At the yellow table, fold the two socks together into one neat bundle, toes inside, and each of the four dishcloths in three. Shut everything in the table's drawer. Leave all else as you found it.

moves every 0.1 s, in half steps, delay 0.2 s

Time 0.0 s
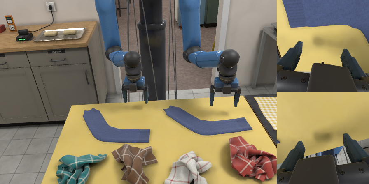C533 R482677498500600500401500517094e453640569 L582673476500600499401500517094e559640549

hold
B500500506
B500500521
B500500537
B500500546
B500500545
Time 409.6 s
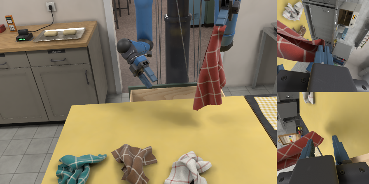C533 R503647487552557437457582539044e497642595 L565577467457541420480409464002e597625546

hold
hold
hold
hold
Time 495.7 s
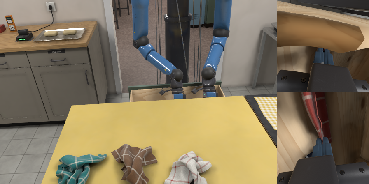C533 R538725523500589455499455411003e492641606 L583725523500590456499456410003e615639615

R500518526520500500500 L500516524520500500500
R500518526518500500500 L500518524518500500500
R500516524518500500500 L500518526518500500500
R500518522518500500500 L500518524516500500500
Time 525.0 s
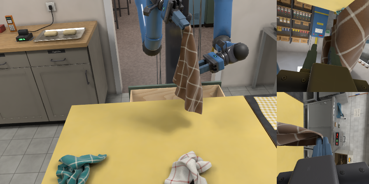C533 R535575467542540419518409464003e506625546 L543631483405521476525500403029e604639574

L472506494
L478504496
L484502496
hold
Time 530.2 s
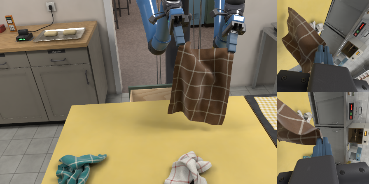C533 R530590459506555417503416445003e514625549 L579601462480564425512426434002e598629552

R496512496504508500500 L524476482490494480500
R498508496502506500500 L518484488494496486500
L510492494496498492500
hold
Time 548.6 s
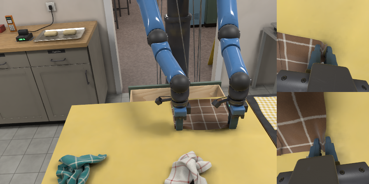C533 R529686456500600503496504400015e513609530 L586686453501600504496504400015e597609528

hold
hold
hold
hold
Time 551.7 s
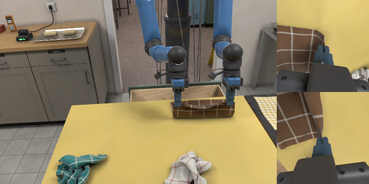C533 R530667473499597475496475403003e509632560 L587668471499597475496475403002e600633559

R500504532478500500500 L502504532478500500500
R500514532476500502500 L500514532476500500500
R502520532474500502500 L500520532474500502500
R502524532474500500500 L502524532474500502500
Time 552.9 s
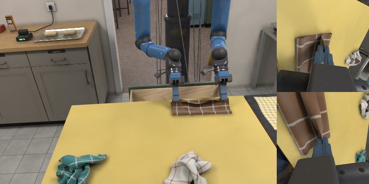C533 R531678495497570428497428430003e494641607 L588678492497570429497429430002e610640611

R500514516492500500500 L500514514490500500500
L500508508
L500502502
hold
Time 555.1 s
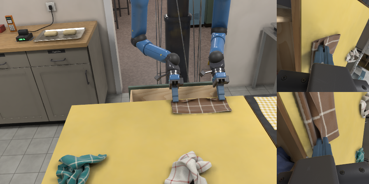C533 R532684503498564423498423436003e488640614 L589684501498564423498423436002e614638622

R502500516500498500500 L504502520502498500500
R502500516 L504502520
R502500516 L502502520500498500500
R504500516500498500500 L502502520
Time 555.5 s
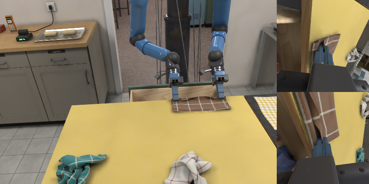C533 R532684506499564423499423436003e486639615 L589684504499564423498423436002e616637624

R504500512 L502502516
R502500508 L502502512
hold
hold
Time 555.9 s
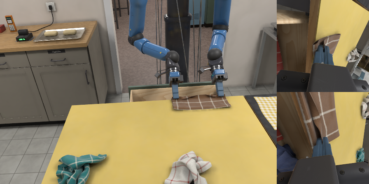C533 R533684509499564423499423436003e484638617 L590684509499564423499423436002e618635628

hold
hold
R500498498500500500510 L500500498500500500510
R500496496500500500511 L500498496500500500511
R500494494 L502496494
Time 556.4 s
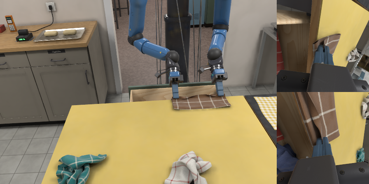C533 R533684509499564423499423436003e484638617 L590684509499564423499423436002e618635628

R500492494498500500520 L500492494500498500520
R500492496 L500490496498498500500
R500490500498500500526 L500496502498500500508
R500486502 L500492502
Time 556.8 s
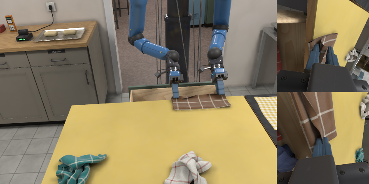C533 R533682508499564423499423436003e484638616 L590682508500564423499423436022e617635627

R500486506496500500519 L500488506498500500505
R502482514494500500500 L498482514496500500500
R504478522494500500504 L496480522494500500504
R504478528492500500500 L494478528492500500500
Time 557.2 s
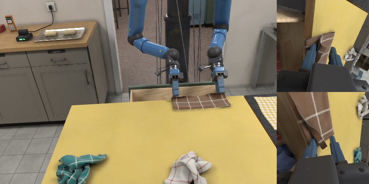C533 R533680509499562421499421438033e483638617 L590679509500562422499422438033e618635629

R504480530492500500505 L494480530492500500505
R504488528492500500500 L492486528492500500500
R508494524492500500505 L490494524492500500506
R508502522494500500500 L488502522492500500500
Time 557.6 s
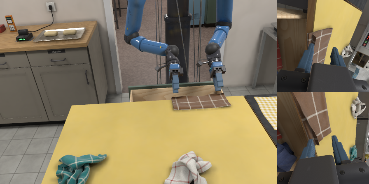C533 R534675516499557418499418443042e476636619 L588675516500557418499418443042e626631634

R510508520494500500506 L488508520494500500506
R512514518494500500500 L484512520494500500500
R514516518494500500503 L482516518494500500500
R510516514494500500500 L484516514494500500500
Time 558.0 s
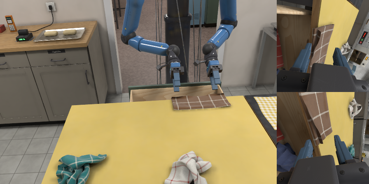C533 R536676521499552415499415448053e472636617 L585676521500553415499415447054e634630632

R508512508 L488512510496500500500
L494506504
L498502500500500502503
R500500500 L500500500
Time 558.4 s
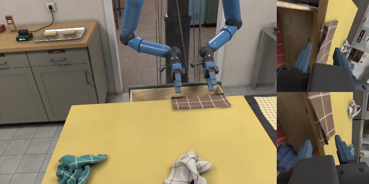C533 R538679523499550413499413450056e471636615 L583679523500550413499413450054e638630628

hold
hold
hold
hold
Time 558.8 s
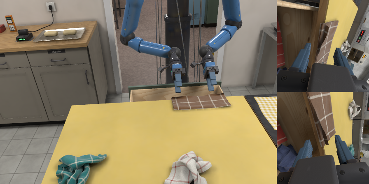C533 R538679523499550413499413450056e471636615 L583679523499550414500414450057e637630629

R500506494500500500503 L500504494
R500510488500500500508 L500510488500500498507
R500514482 L500514482
R500516478500500500512 L500518478500500500511
R500516476 L500516476
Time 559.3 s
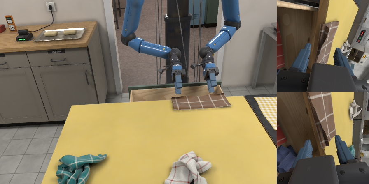C533 R538681520499550413499413450063e473636615 L583681520500550413499413450057e635631628

R500512474 L500512474500500500510
R500510474 L500510474
R500508474500500500496 L500508474500500500496
R500508482 L500510482
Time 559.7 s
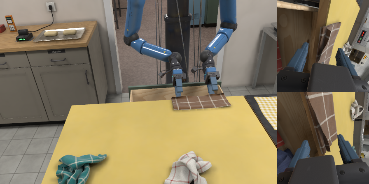C533 R538684515499550413499413450068e478638615 L583684514500550413499413450067e629633627

R500510490500500500491 L500510490500500500495
R500512496 L500512496
R500514498500500500486 L500514500500500500495
R500516500 L500516500
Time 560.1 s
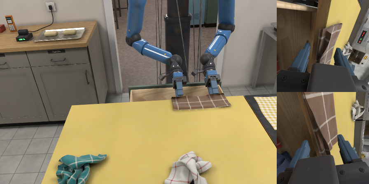C533 R538686512499550413499413450063e480638614 L583686512500550413499413450059e626634626

R500518500 L500518500
R500514500 L500514500
R500510500 L500510500
hold
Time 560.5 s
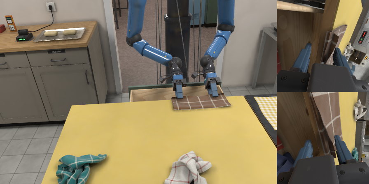C533 R538690512499550413499413450054e481638614 L583690512500550413499413450054e625635625

R500500500500500500497 L500500500500500500497
L500500500500500500497
hold
hold
hold
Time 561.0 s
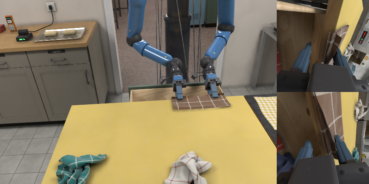C533 R538691512499550413499413450054e481638613 L583691512500550413499413450053e625635625

hold
hold
hold
R500498504500500500497 L500498502500500500497
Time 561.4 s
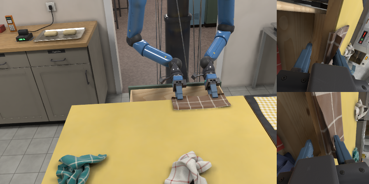C533 R538691512499550413499413450051e481638613 L583691512500550413499413450051e625635625

R500496506500500500493 L500496504500500500493
R500496504 L500494506
R500496504500500500495 L500494506500500500489
R500496506 L500496506
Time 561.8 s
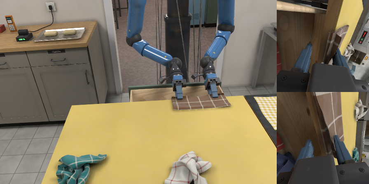C533 R538690512499550413499413450045e481638614 L583691512500550413499413450051e625635625

R500496506 L500498506
hold
hold
hold
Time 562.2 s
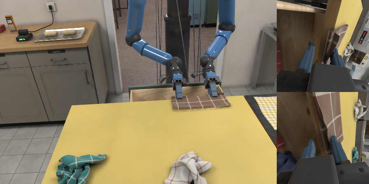C533 R538689513499550413499413450040e480638614 L583690513500550413499413450040e627634626

R500496500500500500495 L500494500500500500495
R500490500500500500490 L500490500500500500490
R500490500 L500490500
R500490500500500500485 L500490500500500500494
R500490500 L500490500
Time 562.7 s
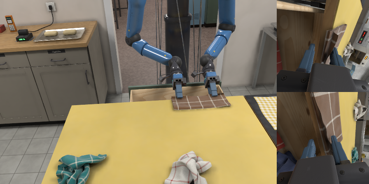C533 R538688513499550413499413450040e479638614 L583689513500550413499413450031e627634626

R500492500500500500495 L500492498500500500495
R500492500 L500492498
R500492498500500500493 L500492498500500500492
R500494498 L500494500
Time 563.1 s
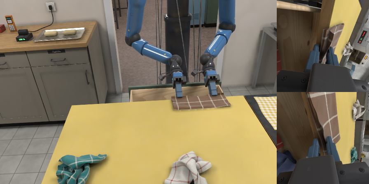C533 R538686513499550414499414450020e479638615 L583687513500550413499413450020e627634626

R500494498500500500495 L500494500500500500495
R500494498 L500494498
R500494498 L500494498
R500494498 L500494498
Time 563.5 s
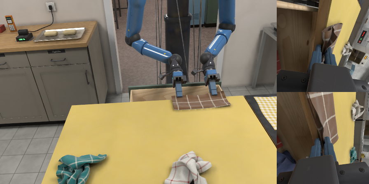C533 R538685513499550414499414450011e479638615 L583685513500550414499414450012e627634627

R500496498498500500495 L500496498500500500494
R500496498 L500496496
R500496498 L500496496500500500495
L500498498500500500495
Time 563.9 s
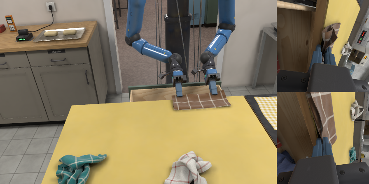C533 R538684513499550413499413450004e479638615 L583684513500550414499414450010e627634627

hold
hold
R500482500502500500500 L500482502502500500500
R500464502506500500500 L500462504504500500500
R498450508510502500500 L500450508508500500500
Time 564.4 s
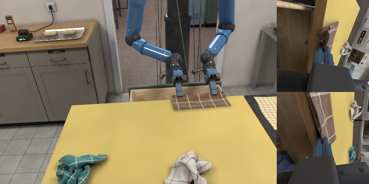C533 R538684512499550413499413450004e479638615 L583684512500550413499413450004e627634627

R500444514512502500500 L500444512512500500500
R500450518514500500500 L500450518514500500500
R500462520516500500500 L500462522516500500500
R500478526518500500500 L500478528520500500500
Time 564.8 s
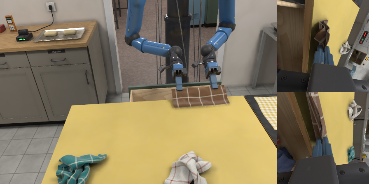C533 R538672515499557417499417444004e478637616 L583672514499556417499417444004e628633629

R500490534522500500500 L500490534522500500500
R500498546526500502500 L500498544524500500500
R500504550526500502500 L500504548528500500500
R500512536522500500500 L500510536524500500500
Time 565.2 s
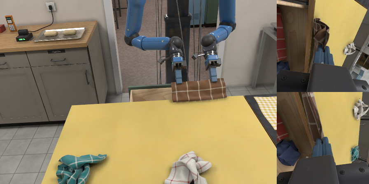C533 R538668521499569427499427431004e478637615 L583668521499568427499427432004e629632629

R500520518518500500500 L500518518516500500500
R500534508514500500500 L500534508512500500500
R500546504510500500500 L502548504510500500500
R500554502508500500500 L502556502508500500500
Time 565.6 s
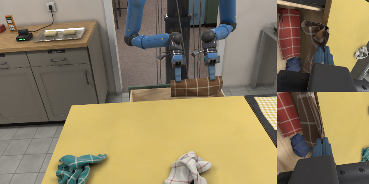C533 R538671528499579439499439421004e478638615 L583671528499579439499439421004e629633629

R500558502506500500500 L500558502506500500500
R498558502504500500500 L500556504504500500500
R498554500 L500552502
R500548494498500500500 L500548492
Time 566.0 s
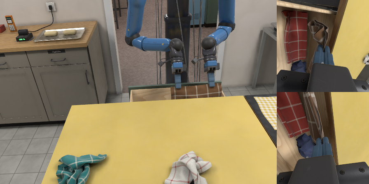C533 R538682529499582443499443418004e479638615 L583682528499582443499443418004e627633629

R500546484496500500500 L502546484496500500500
R500544478494500500500 L500544478494500500500
R500542474492500500500 L500542474492500500500
R500538470490500500500 L500538470490500500500
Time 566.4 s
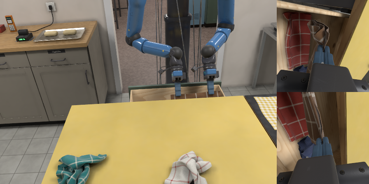C533 R538695526499581442499442419004e481638615 L583695526499581442499442419004e625634627

R500534468488500500500 L500536468488500500500
R500532466484500500500 L500532466484500500500
R498528464484500500500 L502528464482500500500
R500522470486500500500 L502522470486500500500
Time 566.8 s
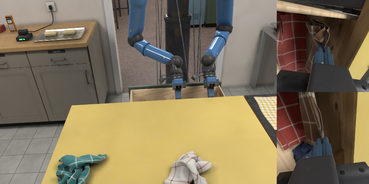C533 R538702520499577436499436423004e484639613 L583703520499577437499437423004e622636624

R500514480490500500500 L500514480490500500500
R500506490494500500500 L500506490
hold
hold
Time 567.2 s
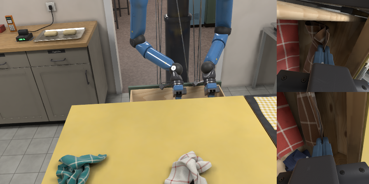C533 R538708514499570428500428430004e487640610 L583708513499570428499428430004e619637620

hold
hold
hold
hold
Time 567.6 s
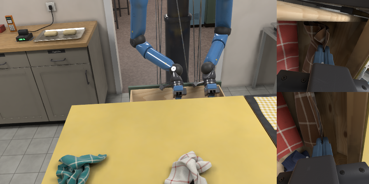C533 R538708514499569428500428431004e487640610 L583708513499570428499428430004e619637620

hold
hold
L500500500
R500506500502500500500 L500506500502500500500
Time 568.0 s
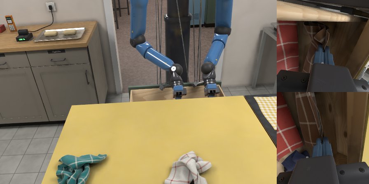C533 R538708514499569428500428431004e487640610 L583708513499570428499428430004e619637620

R500514500506500500500 L500514500506500500500
R500520500510500500500 L500520502510500500500
R498524504514500500500 L500524504514500500500
R500522512516500500500 L500522512516500498500
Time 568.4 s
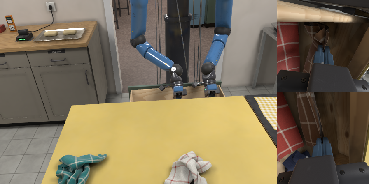C533 R538710514499572430499430428004e488640610 L583710513499572431499431428004e618638619

R500520520518500500500 L500520520518500500500
R500518524520500500500 L500518526520500500500
R500518524520500500500 L500518526520500500500
R500518524520500500500 L500518524520500500500
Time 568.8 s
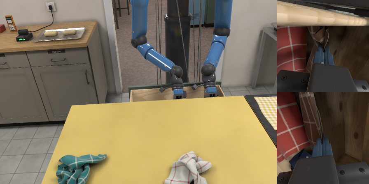C533 R538715517500580440499440420004e489640609 L583715517499580440499440420004e617638618

R500518524520500500500 L500518522520500500500
R500518522520500500500 L500518520520500500500
R500520522518502500500 L502518522518498500500
R500518522518502500500 L502518524518498500500
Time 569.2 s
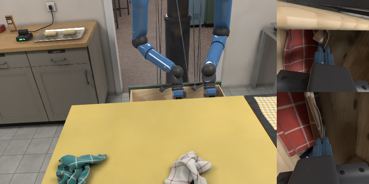C533 R538719522500588453499453412004e491641608 L583719522499588453499453412004e616639616

R500516522518500500500 L500518524518500500500
R500518522516500500500 L500518522518500500500
R498518522516500500500 L500518522516500500500
R500516522516500500500 L500516524516500500500
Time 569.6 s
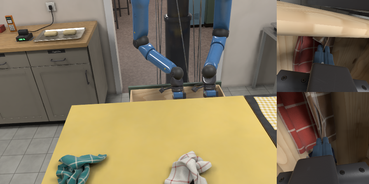C533 R539723526500593464498464407004e492641607 L583723526500593464499464407004e615639615

R500516524516500500500 L500516524516500500500
R500518524516500500500 L500518522516500500500
R500518520514500500500 L500518520514500500500
R500514516512500500500 L500514516512500500500
